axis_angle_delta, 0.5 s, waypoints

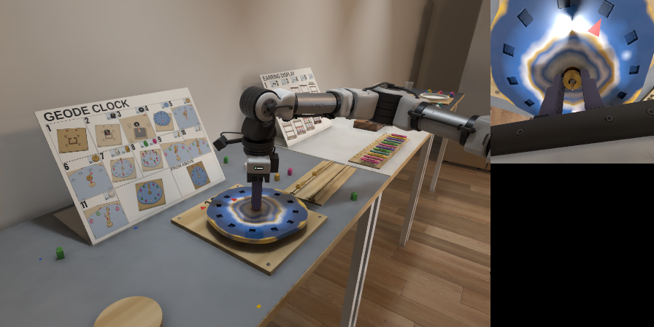R 685 316 65, 1 0 -100, 77 -63 1, 24. Base. Camera 203 750 426, 71 -59 -38, -63 -77 1

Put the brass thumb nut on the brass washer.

position: 0.0 -0.1 -0.2; rotation: 0.02 0.00 -1.00 27.6; gripper: 1.2
base: 0.0 0.0 0.0
